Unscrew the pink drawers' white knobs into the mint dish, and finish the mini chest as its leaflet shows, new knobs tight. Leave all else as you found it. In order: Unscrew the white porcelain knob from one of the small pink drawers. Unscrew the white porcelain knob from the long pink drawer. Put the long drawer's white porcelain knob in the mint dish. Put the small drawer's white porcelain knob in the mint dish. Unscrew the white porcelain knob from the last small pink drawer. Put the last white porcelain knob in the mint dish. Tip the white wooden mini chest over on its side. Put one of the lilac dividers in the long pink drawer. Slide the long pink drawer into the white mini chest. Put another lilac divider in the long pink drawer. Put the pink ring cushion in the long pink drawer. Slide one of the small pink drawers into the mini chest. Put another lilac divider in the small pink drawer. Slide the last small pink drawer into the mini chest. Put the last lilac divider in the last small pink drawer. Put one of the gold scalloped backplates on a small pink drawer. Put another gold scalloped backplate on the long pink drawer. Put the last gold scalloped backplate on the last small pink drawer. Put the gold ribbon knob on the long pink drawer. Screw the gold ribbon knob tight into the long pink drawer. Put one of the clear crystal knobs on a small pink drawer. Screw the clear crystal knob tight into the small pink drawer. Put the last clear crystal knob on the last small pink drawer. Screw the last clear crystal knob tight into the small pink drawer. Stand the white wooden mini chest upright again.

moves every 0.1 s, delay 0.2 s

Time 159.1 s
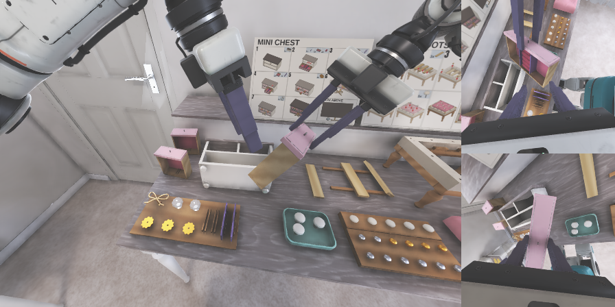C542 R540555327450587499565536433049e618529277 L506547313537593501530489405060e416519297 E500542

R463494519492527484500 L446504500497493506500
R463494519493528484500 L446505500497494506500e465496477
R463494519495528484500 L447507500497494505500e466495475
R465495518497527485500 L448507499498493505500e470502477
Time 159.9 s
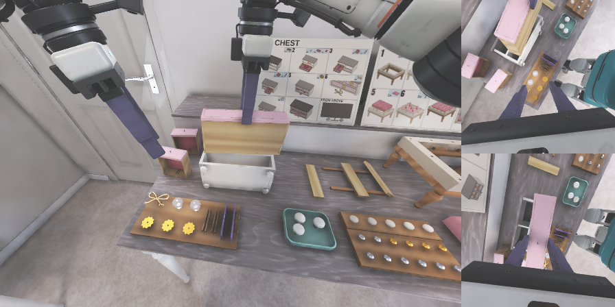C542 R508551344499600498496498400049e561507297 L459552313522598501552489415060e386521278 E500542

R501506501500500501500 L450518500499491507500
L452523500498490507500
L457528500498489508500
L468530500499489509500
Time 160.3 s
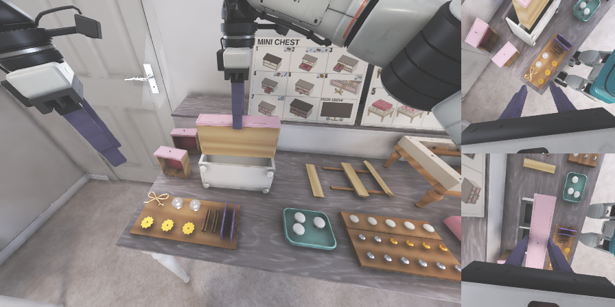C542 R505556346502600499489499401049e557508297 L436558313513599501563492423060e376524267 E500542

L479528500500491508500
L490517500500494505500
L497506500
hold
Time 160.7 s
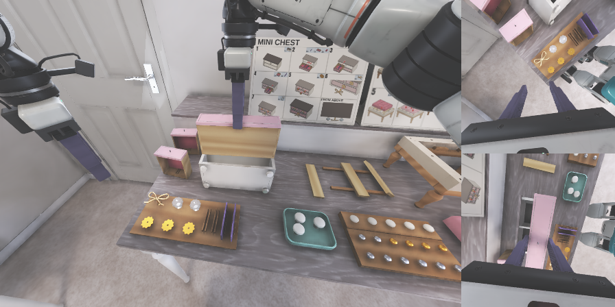C542 R505556346502600499489499401049e557508297 L421571313501600500575499434060e372529261 E500542

hold
R500504500499500499500
R500509499
R500512499499500499500
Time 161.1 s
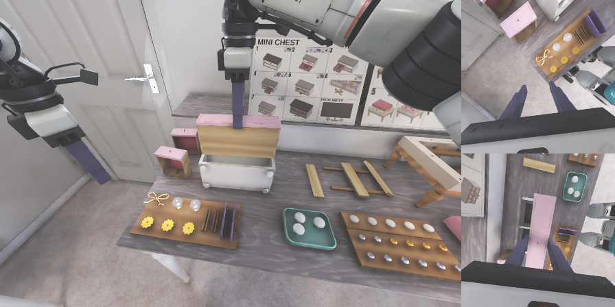C542 R505556346502600499489499401049e557508297 L420573313500600500577500436060e372530261 E500542

R501513500
R500512500
R499509500
R497505500
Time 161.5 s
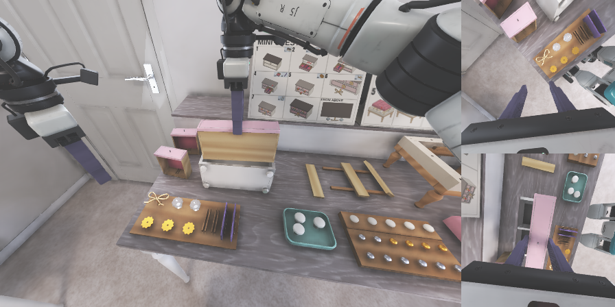C542 R505561346504600498489498401049e558511298 L420572313500600500577500436060e372530261 E500542

R495503500
R495502500
R498502500
R499504500
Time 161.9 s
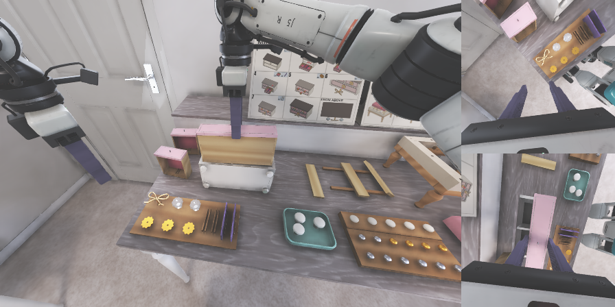C542 R504565346504600498489498401049e557512299 L420572313500600500577500436060e372530261 E500542

R499506500501500502500
R500506500
R500506500500500502500
R500504500
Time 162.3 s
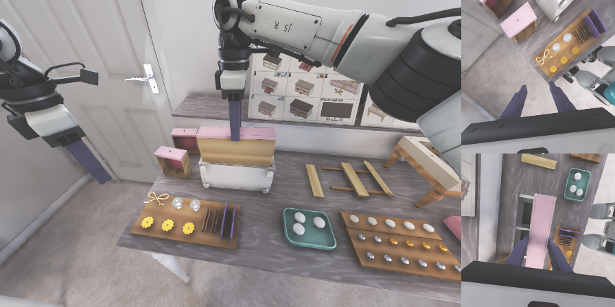C542 R504567346504600498490499401049e558513299 L420572313500600500577500436060e372530261 E500542

R499501500
hold
hold
R500505500500500501500
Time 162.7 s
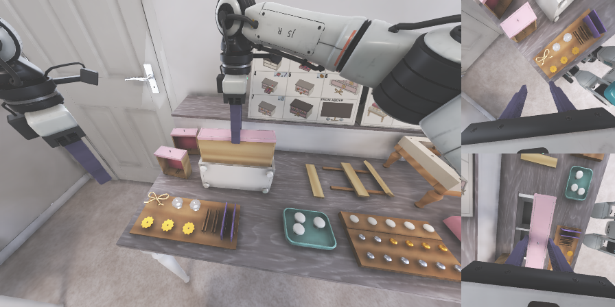C542 R504568346503600498490498401049e559514300 L420572313500600500577500436060e372530261 E500542

R501511499500500502500
R501516499
R501517499500500502500
R501521499
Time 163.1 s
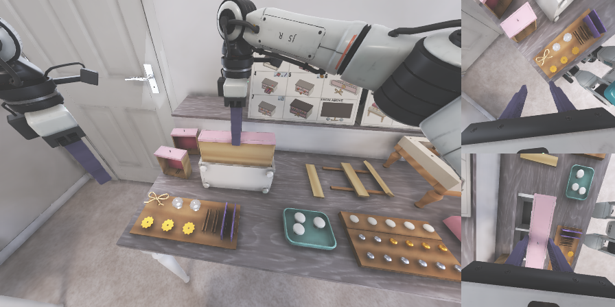C542 R505571345502600498490498401049e561515300 L420572313500600500577500436060e372530261 E500542

R500524499
R500524499
R499521498
R500518498
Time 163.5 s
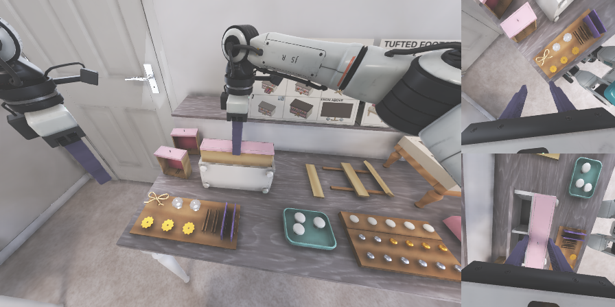C542 R505581345500600499490499401049e565520301 L420572313500600500577500436060e372530261 E500542

R500515498
R500511498
R500508498
hold
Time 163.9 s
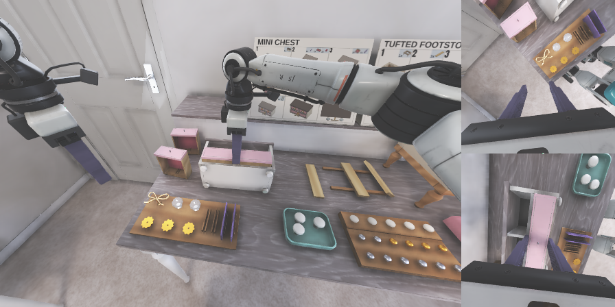C542 R505589345500600499490499401049e566524302 L420572313500600500577500436060e372530261 E500542

hold
R499501498499500500510
R499501498499500500508
hold
hold
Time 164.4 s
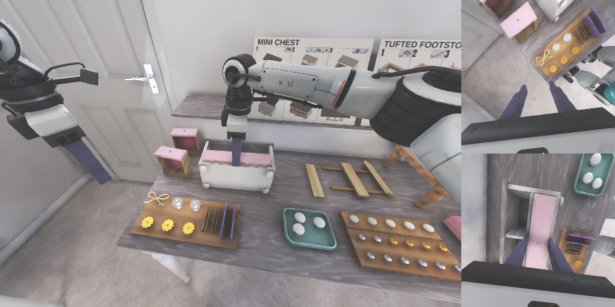C542 R505591345500600500490500401049e566525302 L420572313500600500577500436060e372530261 E500542

hold
R501501500
hold
hold
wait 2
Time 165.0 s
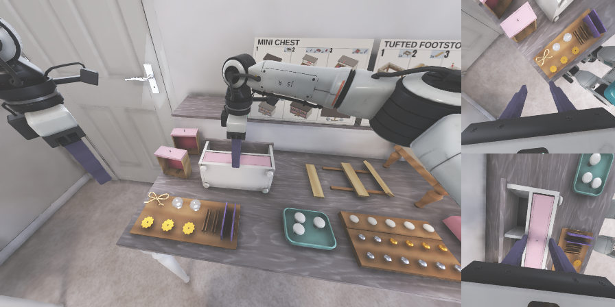C542 R505591344500600499490499401057e566525302 L420572313500600500577500436060e372530261 E500542

R501486500 L507502512500509500512
R503472500e499483497 L515505525500518500500e513496521
R517471498500503500500 L521508535500525500500
R534478494500506500500 L524508542501531500500
R546486491500508500500 L527509545501533500500
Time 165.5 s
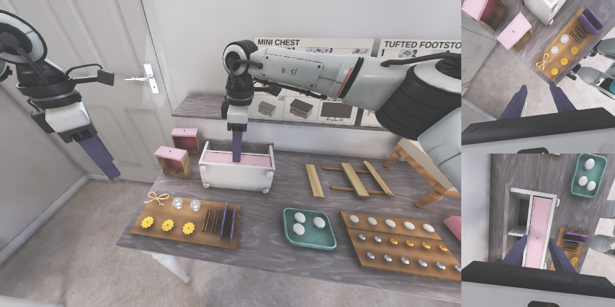C542 R506583344500600499489499401057e566522301 L424574320500600500563500423060e375529266 E500542

R551492490500509500500 L527509546501534500500
R553494490499509500500 L527510546501534500500
R554494490499509499500 L526509544501532500500
R554495489499508499500 L522508537501527500500
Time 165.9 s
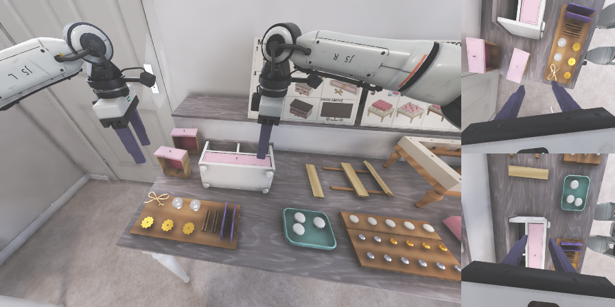C542 R527578341500600500477500403057e584518297 L436578340500600499517499402072e388529282 E500542

R553495489500508500500 L516506529501521500500
R552494490500509500500e536499474 L508503516502512500500
R553494490499509499500 L503501505
R552494490499509499500 L500500501501500500500
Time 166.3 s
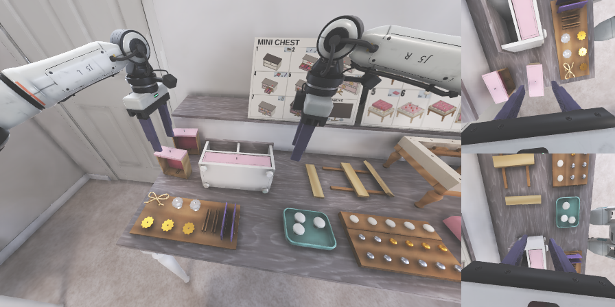C542 R551575336499600500464500407057e604519287 L444581355500600499480499402072e404529293 E500542

R550495491500508499500
R542496492500507499500
R532496494500506499500
R517497496
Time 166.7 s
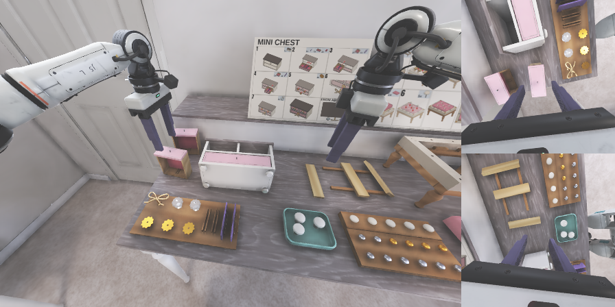C542 R573573332500600500452500412057e618520275 L445581355500600500479500402072e404529294 E500542

R505499499
hold
hold
L495510502500501500500
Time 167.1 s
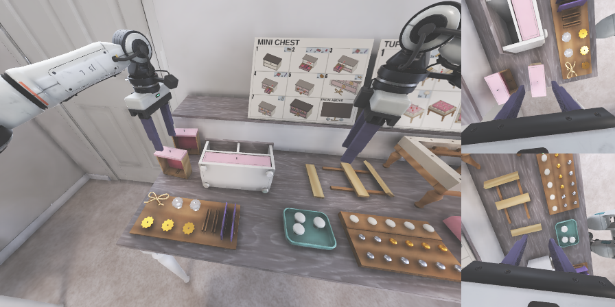C542 R580572331500600500449500414057e622521270 L445581355500600500479500402072e405529294 E500542

L490520504500503500500
L489524504500503500500
L492523503500502500500
L496521501
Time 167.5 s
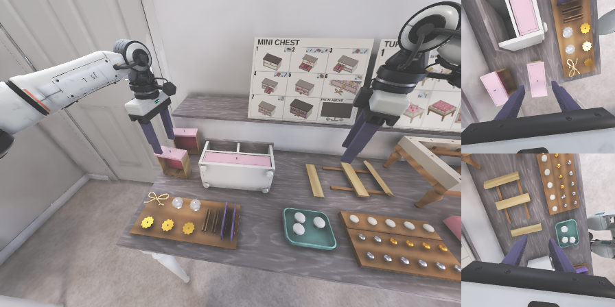C542 R580572331501600500449500414057e622521271 L442587356500600500476500403072e403531293 E500542

L499518500
L500510500
L500503500
hold
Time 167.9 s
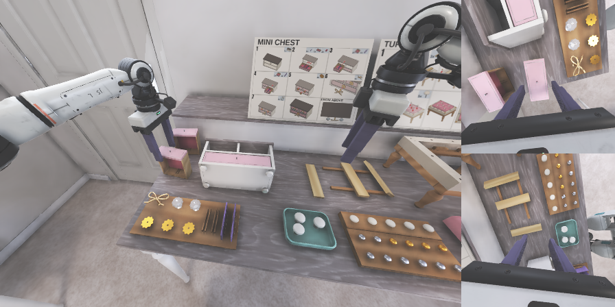C542 R580572331501600500449500414057e622521271 L440596357500600500475500403072e402536293 E500542

L500500500
L500500500500500500460
L500500500500500500460
L500500500500500500460
hold
L500500500500500500460
L500500500500500500490
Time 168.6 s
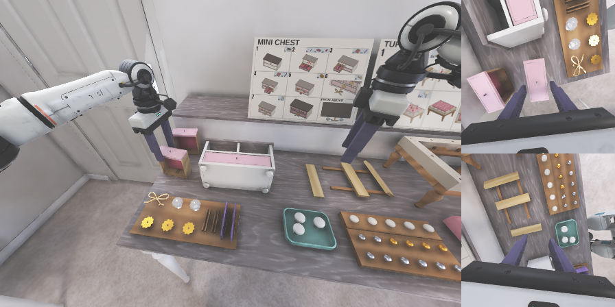C542 R580572331501600500449500414057e622521271 L440596357500600500475500403053e402536293 E500542

L500500500500500500490
L500500500500500500490
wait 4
R488505496500492500461 L500491500
R475509492500484500500 L500482500500499499500
R465512489500477500500 L501473500500495497500
R458515487500472501500e490499512 L501469500499490495500
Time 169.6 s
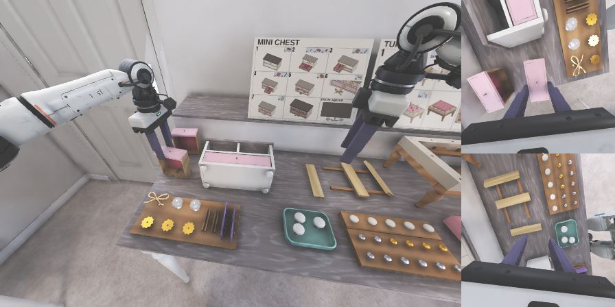C542 R578573330501600500453500412057e621521271 L440594357500600500475500403049e402535293 E500542

R454517486499469501500 L502465500499484491500
R454516486500469500500 L504464500498479489500
R453517485500469500500 L505463500497477488500
R453517485500469501500 L509463499496477488500
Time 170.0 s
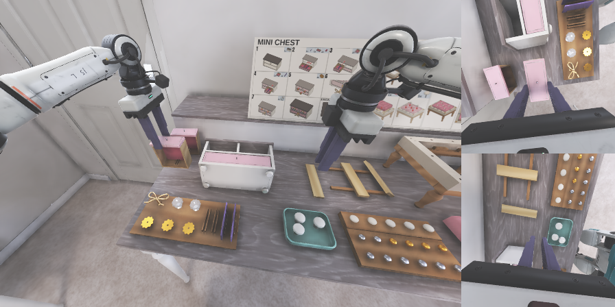C542 R560579324501600500492500400018e617521277 L441581357509600500490501400049e401531292 E500542

R453517485499469501500 L515466498494477488500
R453517485499468501500e472502522 L522470497493477487500e501490499
R453517486500468501500 L529476496492477487500
R453516486500469500500 L534483495491478488500
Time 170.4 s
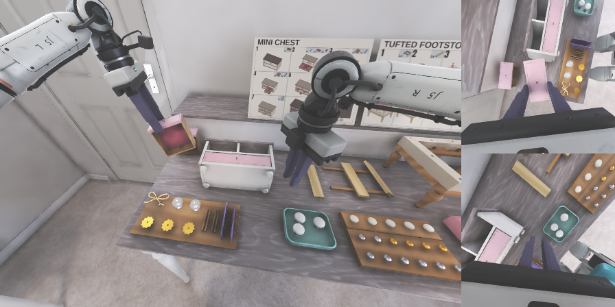C542 R539587318501600500540499408018e607523287 L445565356527596500526492404049e401526291 E500542

R453517485500469500500 L538490495490479488500
R454517486500469501500 L539495494490480487500
R454516486500470501500 L539497494489480487500
R456515486500471501500 L538497494488480488500
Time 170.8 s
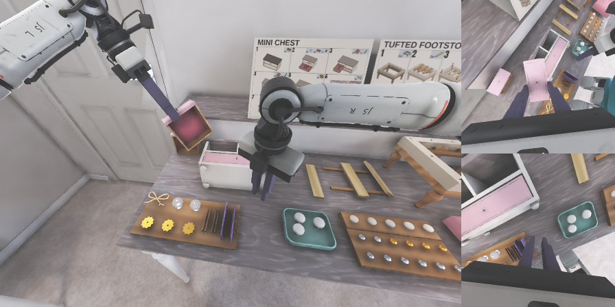C542 R518595311501600500579499438018e591525296 L460557354545589499553473420049e402525291 E500542

R463513488500475501500 L538498494486481488500
R472511491500481501500 L539498494486482487500
R485506495500490501500 L539497494485483487500
L537497494484484488500
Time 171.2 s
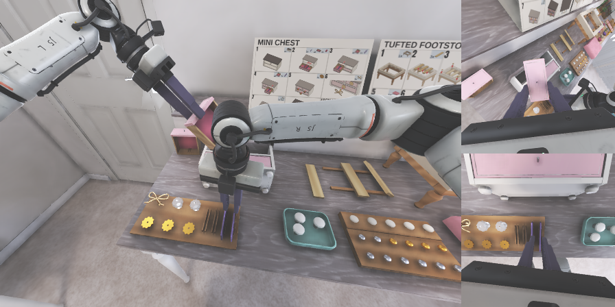C542 R499602305501600500598499478018e574530302 L477556352561579500567449446049e401530292 E500542

R500500500 L535500495484485489500
L531503496485486489500
L523505497487488490500
L516507497489491492500
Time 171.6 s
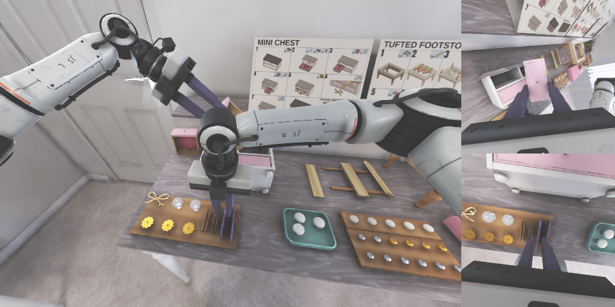C542 R495603304500600500599500487018e570531302 L494555349574567499565427478049e402535293 E500542

L509505498493495495500
hold
hold
hold
